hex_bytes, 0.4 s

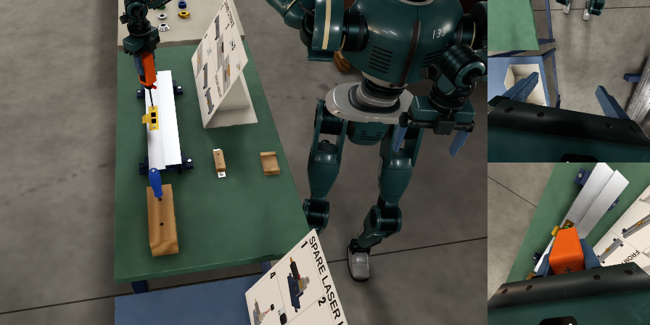R -298 848 1187, 0 100 0, 56 1 83, 42. L 400 676 672, 0 100 0, 100 0 -8, 110. Base. Camera 1070, 1 74 68, 100 -2 0

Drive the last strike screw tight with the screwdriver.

7FE7FB7CF800800800B66800800800800800800000800800800
